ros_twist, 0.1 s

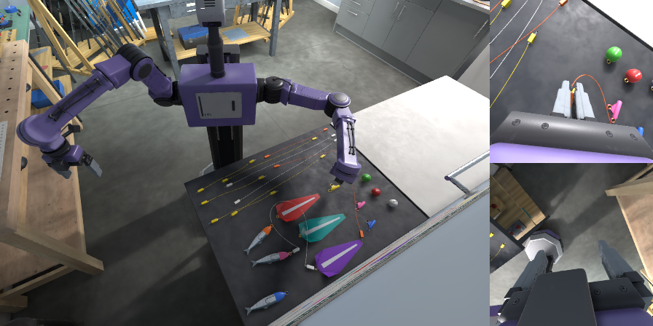R 488 -467 274, 0 0 -100, 0 -100 0, 94. L 431 523 94, -42 33 -85, 63 78 -1, 11. Base. Camera 955 64 934, -59 4 -81, 6 100 1

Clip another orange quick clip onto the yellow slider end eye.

right_twist: {linear: {x: 0.000, y: 0.000, z: 0.000}, angular: {x: 0.00, y: 0.00, z: 0.00}}
right_gripper: {position: 0.094}
left_twist: {linear: {x: 0.084, y: -0.070, z: -0.144}, angular: {x: 0.02, y: 0.03, z: 0.04}}
left_gripper: {position: 0.000}
cmd_vel: {linear: {x: 0.000, y: 0.000}, angular: {z: 0.00}}
